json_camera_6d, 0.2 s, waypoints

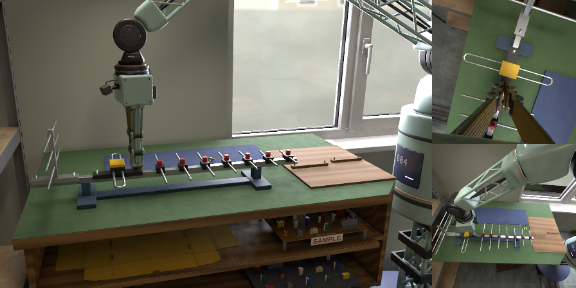R -225 41 1180, -1 96 29, -40 -27 88, 3. Base. Camera 1293, 0 -96 -29
{"arm": {"position": [-0.225, 0.041, 1.180], "rotation": [-0.916, 0.111, -0.386, -0.402, -0.270, 0.875], "gripper": 0.003}, "base": [0.000, 0.000, 0.000]}

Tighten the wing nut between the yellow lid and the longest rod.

{"arm": {"position": [-0.223, 0.040, 1.181], "rotation": [-0.999, 0.004, -0.040, -0.039, -0.294, 0.955], "gripper": 0.000}, "base": [0.000, 0.000, 0.000]}
